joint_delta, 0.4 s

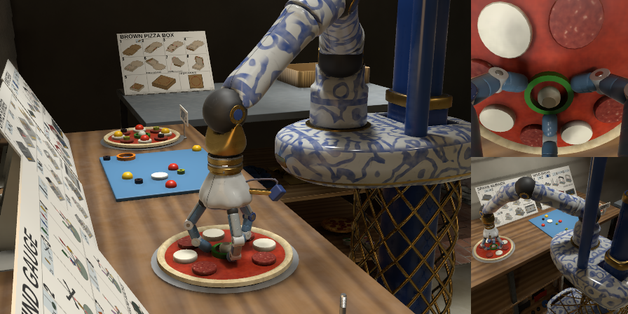R joints -63 59 -33 82 36 50 -12, 465 364 15, 1 -1 -100, 86 51 0, 50, tips 0 -33 137, 28 16 136, -28 17 136. Torso joints 523. Base. Camera 743 1281 459, -30 -91 -27, -95 31 -1

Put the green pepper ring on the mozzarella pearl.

R499494498501497504501501t500499501i500500501m500500501
